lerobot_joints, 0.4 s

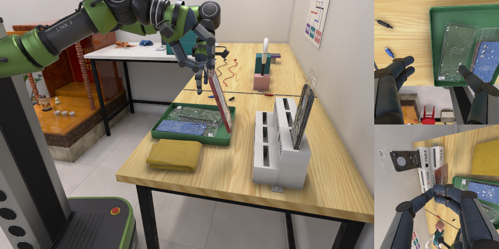R joints -18 -4 117 -39 -46 -143, 594 -147 1054, 58 -10 -81, -80 14 -59, 0, tips 0 -9 145, 12 2 139, -12 2 139. L joints -4 26 68 39 -103 79, 599 121 913, 1 0 -100, -35 -94 0, 87, tips 0 53 145, 12 -52 147, -12 -52 147. Torso joints 730. Base. Camera 568 -723 1203, -4 88 -47, 100 2 -4
{"right_j1.pos": -18.0, "right_j2.pos": -3.7, "right_j3.pos": 116.8, "right_j4.pos": -39.1, "right_j5.pos": -46.0, "right_j6.pos": -143.2, "right_grip.pos": 0, "right_thumb_x.pos": 0.0, "right_thumb_y.pos": -9.1, "right_thumb_z.pos": 145.3, "right_index_x.pos": 11.5, "right_index_y.pos": 1.8, "right_index_z.pos": 139.1, "right_middle_x.pos": -11.5, "right_middle_y.pos": 1.8, "right_middle_z.pos": 139.0, "left_j1.pos": -3.6, "left_j2.pos": 25.7, "left_j3.pos": 68.4, "left_j4.pos": 39.1, "left_j5.pos": -103.5, "left_j6.pos": 79.2, "left_grip.pos": 69, "left_thumb_x.pos": 0.0, "left_thumb_y.pos": 52.6, "left_thumb_z.pos": 145.3, "left_index_x.pos": 11.5, "left_index_y.pos": -51.8, "left_index_z.pos": 146.9, "left_middle_x.pos": -11.5, "left_middle_y.pos": -51.8, "left_middle_z.pos": 146.9, "t1.pos": 729.6, "forward.pos": 0.0, "left.pos": 0.0, "turn_left.pos": 0.0}

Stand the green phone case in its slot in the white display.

{"right_j1.pos": -14.8, "right_j2.pos": 21.3, "right_j3.pos": 94.0, "right_j4.pos": -26.9, "right_j5.pos": -61.9, "right_j6.pos": -151.7, "right_grip.pos": 0, "right_thumb_x.pos": 0.0, "right_thumb_y.pos": 13.1, "right_thumb_z.pos": 133.5, "right_index_x.pos": 11.5, "right_index_y.pos": -10.5, "right_index_z.pos": 132.0, "right_middle_x.pos": -11.5, "right_middle_y.pos": -11.1, "right_middle_z.pos": 131.4, "left_j1.pos": -7.3, "left_j2.pos": 24.5, "left_j3.pos": 70.5, "left_j4.pos": 39.6, "left_j5.pos": -101.3, "left_j6.pos": 83.0, "left_grip.pos": 69, "left_thumb_x.pos": 0.0, "left_thumb_y.pos": 52.9, "left_thumb_z.pos": 145.3, "left_index_x.pos": 11.5, "left_index_y.pos": -52.1, "left_index_z.pos": 147.0, "left_middle_x.pos": -11.5, "left_middle_y.pos": -52.1, "left_middle_z.pos": 146.9, "t1.pos": 729.6, "forward.pos": 0.2, "left.pos": 0.0, "turn_left.pos": 0.0}
